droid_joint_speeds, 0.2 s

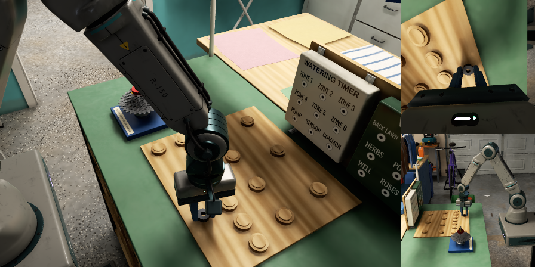R joints 12 25 -12 125 9 31 -103, 434 -147 894, 0 0 -100, -95 30 0, 26. Torso joints 516. Base. Camera 230 -464 1461, 39 63 -67, 86 -51 1

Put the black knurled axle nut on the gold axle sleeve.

[0.06, -0.37, 0.09, -0.13, -0.27, 0.48, -0.41, 1.00, 0.000, 0.000, 0.000, 0.00]
